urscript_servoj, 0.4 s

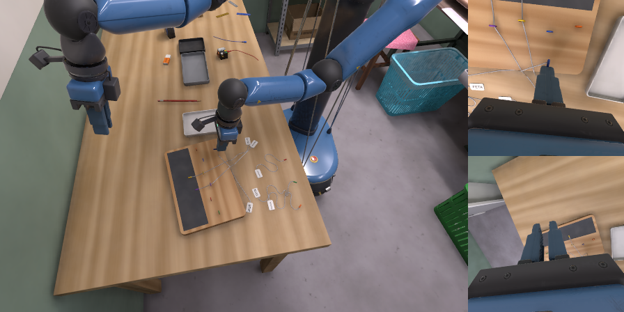R joints 8 84 26 0 -94 -129, 809 -319 311, 27 -4 -96, -83 -52 -21, 14. L joints -35 45 63 2 -98 166, 598 -152 73, 12 -12 -99, -75 -66 -1, 0. Torso joints 575. Camera 976 100 739, -47 -25 -85, -48 88 0
servoj([0.1394, 1.4585, 0.4548, -0.0035, -1.6387, -2.2531]) # right
rq_move(218) # right
servoj([-0.6075, 0.7931, 1.0923, 0.0310, -1.7173, 2.9045]) # left
rq_move(255) # left
set_torso([0.575])

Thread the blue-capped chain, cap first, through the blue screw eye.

servoj([0.1392, 1.4580, 0.4561, -0.0038, -1.6393, -2.2529]) # right
servoj([-0.5994, 0.7678, 1.0684, 0.0356, -1.6672, 2.9399]) # left
